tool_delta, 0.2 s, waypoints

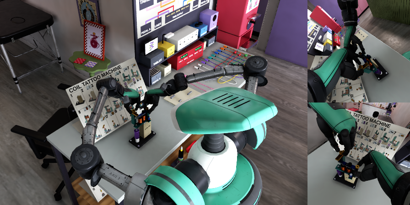R -30 888 993, -31 90 -31, -77 -4 64, 3, tips 17 34 125, 17 59 126, 7 45 63, -10 43 56, -22 41 51. L -95 848 949, 3 100 3, -76 4 -65, 8, tips 15 -31 124, 16 -63 126, 7 -45 69, -9 -41 62, -22 -40 56. Base. Camera 1950, 0 65 76, 100 0 0

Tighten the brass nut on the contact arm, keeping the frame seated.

R501500500500500500497t504523492i503477490m500499501r500500500l500500500 L500500500500500500492t502485497i502515497m500500500r500500500l500500500 B500500500
